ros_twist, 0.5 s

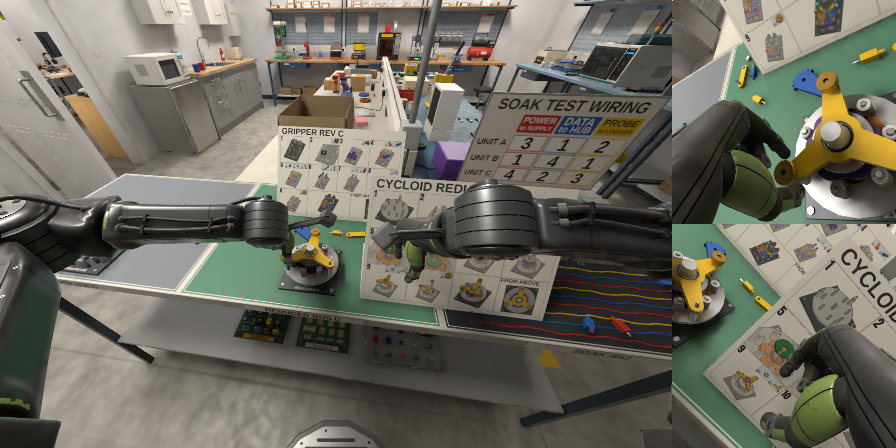R 379 -133 1051, 0 0 -100, 99 11 0, 25, tips 15 19 124, 15 75 125, 7 44 74, -10 40 66, -21 39 59. L 474 117 972, 1 0 -100, -97 -25 -1, 16, tips 15 -25 124, 15 -67 125, 6 -43 74, -10 -40 66, -21 -39 60. Base. Head 0 41. Camera 108 -3 1395, 75 0 -66, 0 -100 0

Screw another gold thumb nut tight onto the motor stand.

right_twist: {linear: {x: 0.001, y: 0.003, z: 0.000}, angular: {x: 0.00, y: 0.00, z: 0.00}}
right_gripper: {position: 0.025}
right_thumb: {thumb_x: 0.000, thumb_y: 0.000, thumb_z: 0.000}
right_index: {index_x: 0.000, index_y: 0.000, index_z: 0.000}
right_middle: {middle_x: 0.000, middle_y: 0.000, middle_z: 0.000}
right_ring: {ring_x: 0.000, ring_y: 0.000, ring_z: 0.000}
right_little: {little_x: 0.000, little_y: 0.000, little_z: 0.000}
left_twist: {linear: {x: -0.002, y: 0.009, z: 0.000}, angular: {x: 0.00, y: 0.00, z: 0.00}}
left_gripper: {position: 0.016}
left_thumb: {thumb_x: 0.000, thumb_y: 0.000, thumb_z: 0.000}
left_index: {index_x: 0.000, index_y: -0.002, index_z: 0.000}
left_middle: {middle_x: 0.000, middle_y: 0.000, middle_z: 0.000}
left_ring: {ring_x: 0.000, ring_y: 0.000, ring_z: 0.000}
left_little: {little_x: 0.000, little_y: 0.000, little_z: 0.000}
cmd_vel: {linear: {x: 0.000, y: -0.001}, angular: {z: 0.000}}
head: {pan: 0.00, tilt: 0.00}
